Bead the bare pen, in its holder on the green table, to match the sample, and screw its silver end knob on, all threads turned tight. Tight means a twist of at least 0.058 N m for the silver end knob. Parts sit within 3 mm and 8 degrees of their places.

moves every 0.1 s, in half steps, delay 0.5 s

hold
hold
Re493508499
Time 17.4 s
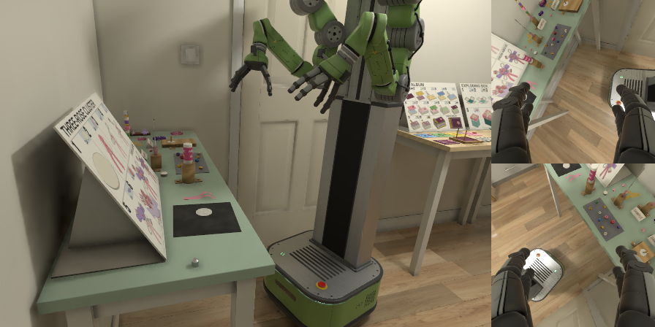C519 R508532556485587453403497525126t518426647i518574647m482574647r482426647e581520595 L551531490444581516568534565126t518574647i518426647m482426647r482574647e630523526

Re490514498 Le498504496
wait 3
B503503495
B511508484
B522516470
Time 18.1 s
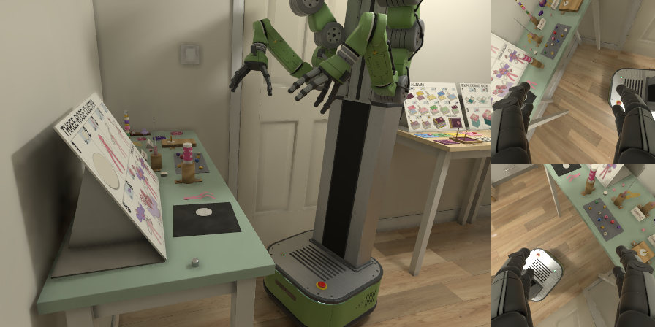C519 R508532556485587453403497525126t518426647i518574647m482574647r482426647e580522594 L551532489444582516568534565126t518574647i518426647m482426647r482574647e630523526

B532523456
B540528445
B546532437
B550534431
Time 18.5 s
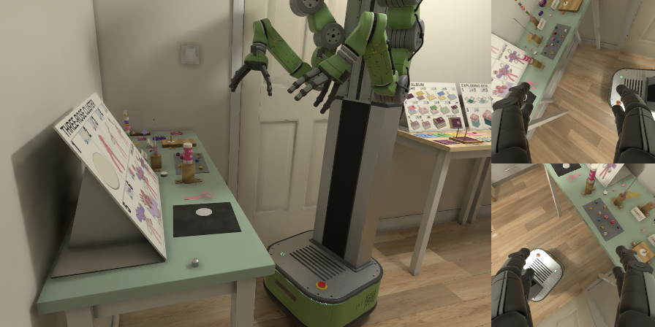C519 R508532556485587452403497525126t518426647i518574647m482574647r482426647e580522594 L551531490444582516568534565126t518574647i518426647m482426647r482574647e630523525

B552535428
B552535428
B549533432
B543530440
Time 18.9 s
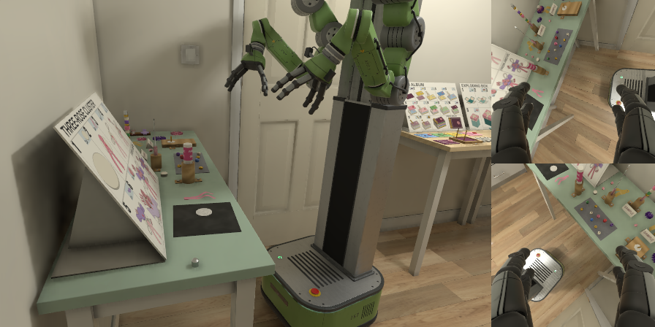C519 R503532554479587455407497537126t518426647i518574647m482574647r482426647e577522582 L537531482447581522576534556126t518574647i518426647m482426647r482574647e619523508

B536525450
B528520461
B518513474
B507506488
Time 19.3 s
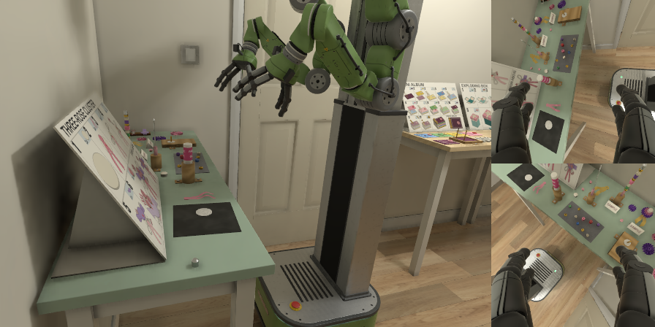C519 R492532550470587461417496556126t518426647i518574647m482574647r482426647e572522562 L510532473453581534586534538126t518574647i518426647m482426647r482574647e596523481

hold
hold
hold
hold
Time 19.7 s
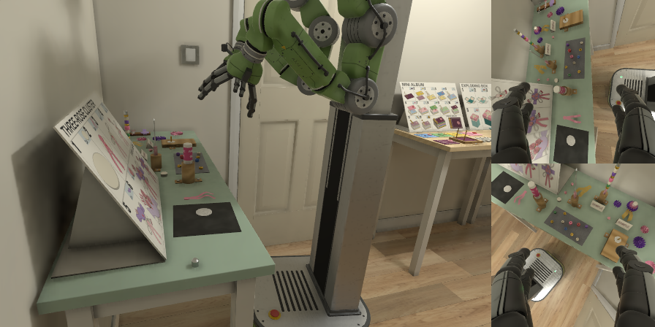C519 R482532549464587466427497568126t518426647i518574647m482574647r482426647e564522549 L488532470459582541591533524126t518574647i518426647m482426647r482574647e576523465

hold
hold
hold
hold
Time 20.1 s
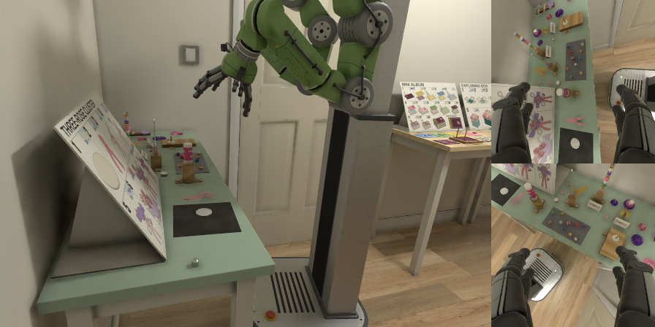C519 R483532550463587466428497570126t518426647i518574647m482574647r482426647e564522547 L487531471459582541591534522126t518574647i518426647m482426647r482574647e574523463

hold
hold
hold
hold
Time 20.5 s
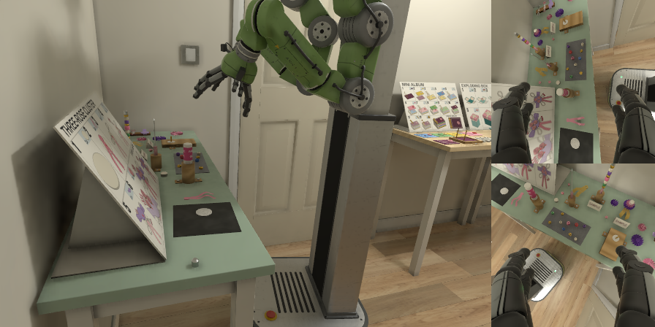C519 R482532550463587466428497570126t518426647i518574647m482574647r482426647e564522548 L486532471460582541591534523126t518574647i518426647m482426647r482574647e573523463

hold
hold
hold
hold
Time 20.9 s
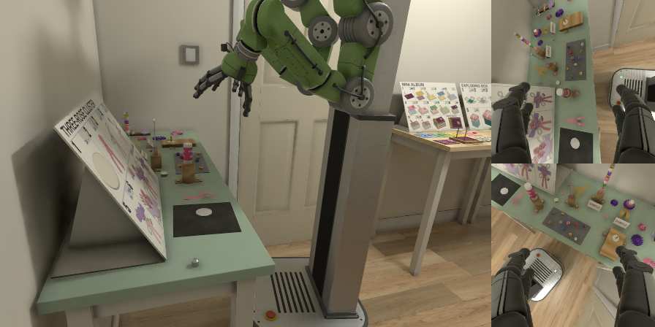C519 R483532550463587466428497570126t518426647i518574647m482574647r482426647e564522548 L487531471459582541591534522126t518574647i518426647m482426647r482574647e573523463

hold
hold
R498504492t500505500i500495500m500495500r500505500
R496510484502502499500t500510500i500490500m500490500r500510500
R493514479501504497500t500511500i500489500m500489500r500511500e508504511
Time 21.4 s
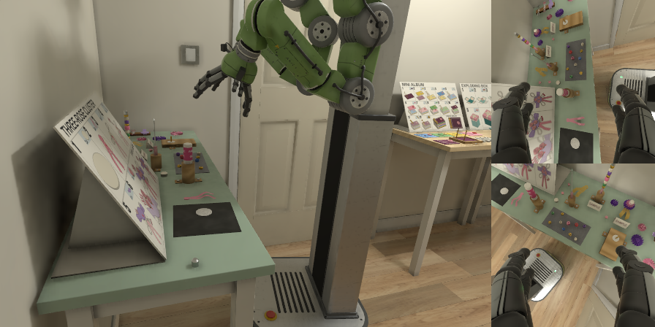C519 R483532550463587466428497570126t518426647i518574647m482574647r482426647e564522548 L487532471460582541591534522126t518574647i518426647m482426647r482574647e573523463

R490516473499504498500t500510500i500489500m500489500r500511500e512498514
R490522464501506497500t500507500i500489500m500489500r500511500e516498518
R488528456501506497500t500506500i500489500m500489500r500511500
R486532453501506497500t500505500i500489500m500489500r500511500
R484532452501508497500t500506499i500489499m500489499r500511499
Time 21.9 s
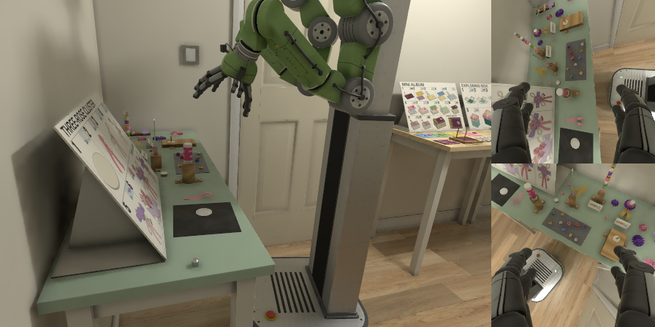C519 R482533548463587467429496570121t518431647i518568647m482568647r482432647e564523549 L487532471459582541591534522126t518574647i518426647m482426647r482574647e573523463

R486532451501508497500t500507499i500489495m500489495r500511495
R486534451501508497500t500508500i500489490m500489490r500511490
R486536453503508496500t500509499i500487485m500487485r500513485
R486536453503508496500t500509495i500489488m500489488r500511488
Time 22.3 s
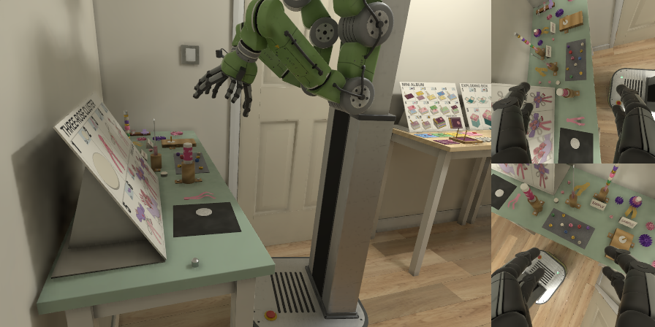C519 R480538541464588469432498573096t518442647i518555647m482555647r482445647e567523553 L487532471459581541591534523126t518574647i518426647m482426647r482574647e573523463

R486536451501508497500t500509492i500489493m500489493r500511493
R486536453500508496500t500509489i500490498m500490498r500510498
R486536453500506496500t500511489r500506500
R486538453501506497500t500510492i500495500m500495500r500505500
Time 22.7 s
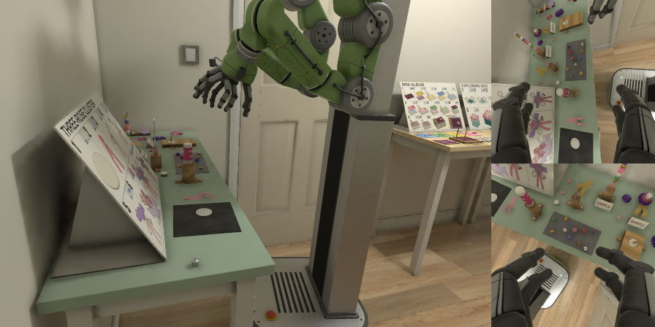C519 R476545530465590472436499577073t518451646i518540642m482540642r482460642e565525559 L487532471459582541591534522126t518574647i518426647m482426647r482574647e573523463

R487538455501508497500t500508496i500495500m500495500r500505500
R488538456501508497500t500508499
R488538456501508497500t500506500
R487540457501508497500t500505500i500499500m500499500
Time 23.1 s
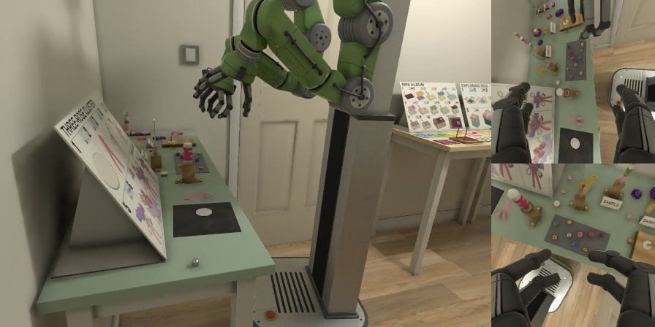C519 R473554520467591476441499581047t518463639i518526631m482526631r482474631e559527561 L487532471459582541591534523126t518574647i518426647m482426647r482574647e573523463

R487538459501506497500t500504500
R488534461501506497500t500501498i500496498m500496498r500504498
R491532466502506499500t500501500i500500499m500500499r500500499
R493528470500506500500t500501500i500501500m500501500r500499500
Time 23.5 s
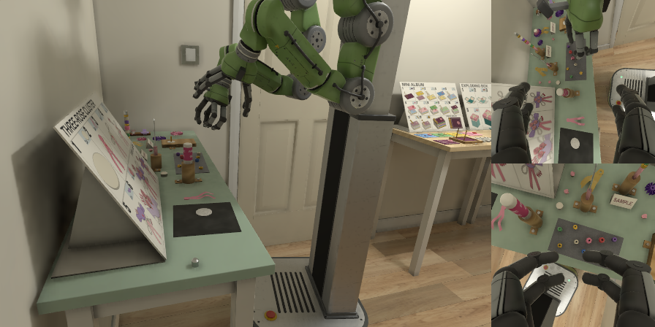C519 R469562510468592479446500584029t518475631i518520631m482520631r482480631e553528560 L487532471460582541591534523126t518574647i518426647m482426647r482574647e573523463

R495520478499504498500i500502501m500502501r500498501
R497514486
R497510490500502500500
R499506494
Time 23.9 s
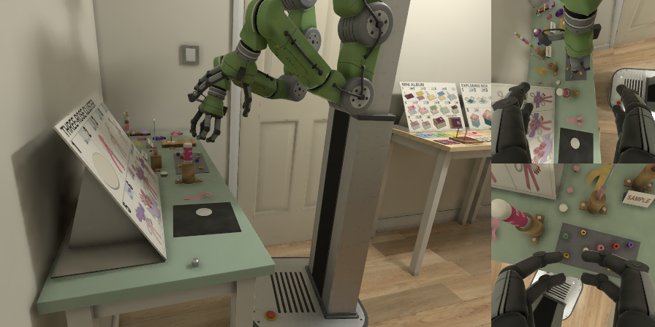C519 R466571501469593483450500587022t518480631i518518630m482518630r482482631e546529556 L487532471460582541591534523126t518574647i518426647m482426647r482574647e573523463

hold
hold
hold
hold
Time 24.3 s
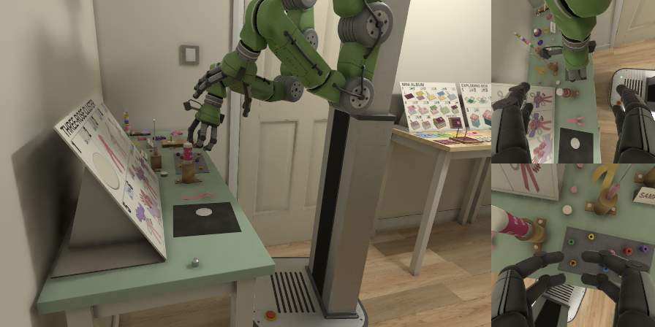C519 R465576496470594484453500588022t518481631i518519630m482519630r482481630e543529554 L487532471460582541591534523126t518574647i518426647m482426647r482574647e573523463

hold
hold
R501498502
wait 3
R500512500
R498530501
R496548502498502501500
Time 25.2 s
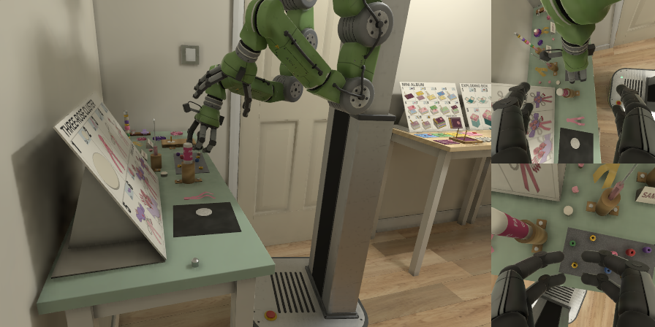C519 R464577495469594484454500589022t518481631i518519630m482519630r482481631e542529553 L487532471460582541591534523126t518574647i518426647m482426647r482574647e573523463

R496558502
R498554501
R501544502
R501528502
R501514502
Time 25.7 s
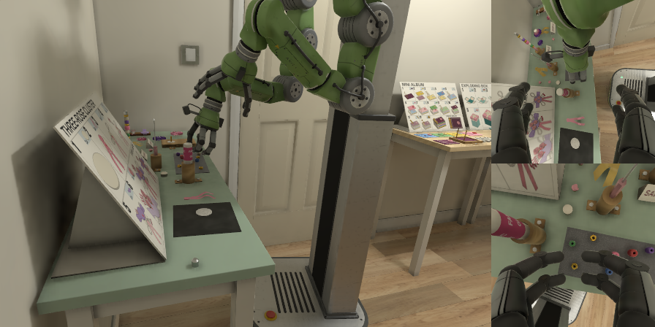C519 R464580495469594484454500589022t518481631i518519630m482519630r482481631e542530553 L487532471460582541591534523126t518574647i518426647m482426647r482574647e573523463

hold
hold
hold
Rt500503500i500497500m500498501r500502501
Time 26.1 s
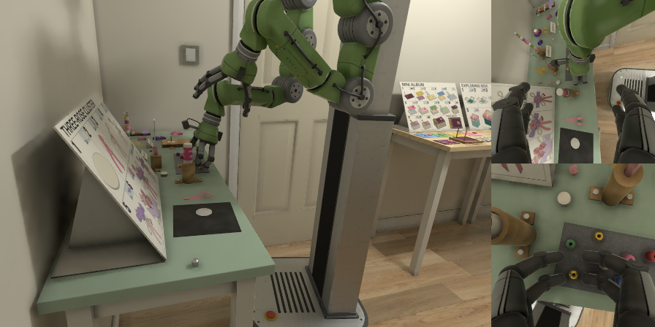C519 R464592495469594484455500589022t518481631i518519631m482519631r482481631e543530554 L487532471460582541591534523126t518574647i518426647m482426647r482574647e573523463

Rt500506500i500495500m500496501r500504501
hold
Rt500504500i500495500m500495500r500505500
Rt500503500i500495500m500495500r500505500
Ri500495500m500495500r500505500
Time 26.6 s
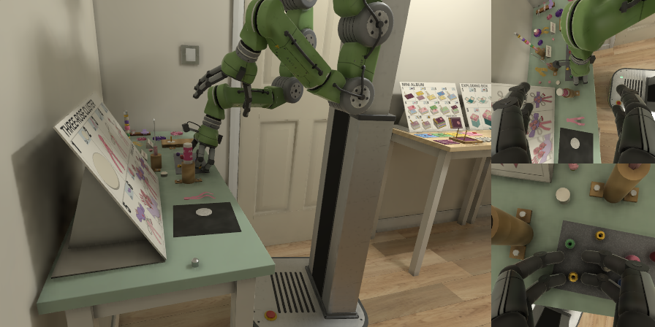C519 R463593495469594484455500589022t518481631i518519631m482519630r482481630e543530554 L487532471460581541591534523126t518574647i518426647m482426647r482574647e573523463

Rt500503500i500495500m500496501r500505501
Rt500503500i500495500m500501500r500499500
Rt500504500i500495500m500501500r500499500
Rt500504500i500496500
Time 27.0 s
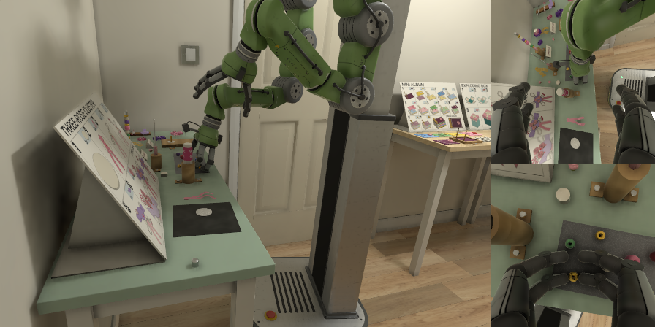C519 R463593495469594484455500589010t518487631i518513631m482514630r482486630e543530554 L487532471459581541591534523126t518574647i518426647m482426647r482574647e573523463

Rt500504500i500497500
Rt500500499i500498499m500499500r500501500
R501500502t500500498i500497497m500497499r500503499
R501488502
